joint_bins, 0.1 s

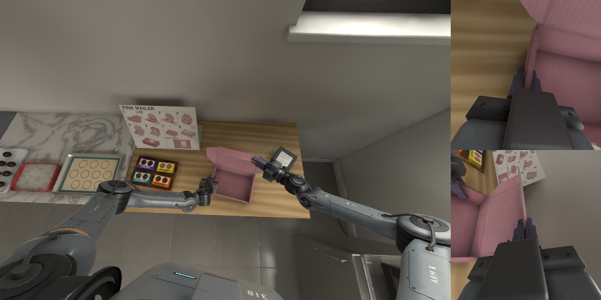R joints 57 45 -120 90 31 12 2, 474 -80 241, 45 85 -28, 57 -3 82, 6. L joints 28 30 -102 82 24 -52 80, 380 128 31, 60 0 -80, -3 -100 -2, 14. Torso joints 727. Base. Head 12 69. Camera 215 12 974, 36 8 -93, 21 -98 0

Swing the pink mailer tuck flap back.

119 121 130 113 142 133 114 12 128 128 128 128 128 128 128 33 128 128 128 128 128 128
